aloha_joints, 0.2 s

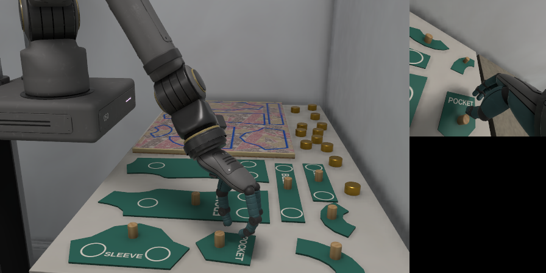R joints 58 49 24 109 44 -17 -57, 454 -279 46, 0 0 -100, 79 -61 0, 24, tips 13 21 104, 17 57 106, 3 57 105. Torso joints 566. Base. Camera 472 -842 365, -11 94 -31, 99 12 0
[1.020, 0.848, 0.426, 1.896, 0.770, -0.298, -1.001, 0.29, 0.013, 0.021, 0.104, 0.017, 0.057, 0.106, 0.003, 0.057, 0.105, 0.566, 0.000, 0.000, 0.000]

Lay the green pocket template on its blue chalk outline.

[1.186, 0.848, 0.527, 1.986, 0.552, -0.286, -0.985, 0.29, 0.013, 0.020, 0.104, 0.017, 0.058, 0.106, 0.003, 0.058, 0.105, 0.566, 0.000, 0.000, 0.000]
